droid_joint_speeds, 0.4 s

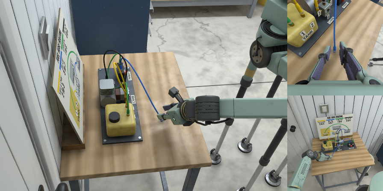R joints -79 105 93 111 39 58 57, 676 19 57, 10 -67 -73, -96 -25 10, 26. Torso joints 590. Base. Camera 1091 602 845, -34 -62 -70, -90 44 5

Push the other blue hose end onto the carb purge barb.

[0.03, 0.00, 0.02, -0.02, 0.00, 0.02, -0.01, 0.78, 0.000, 0.000, 0.000, 0.000]
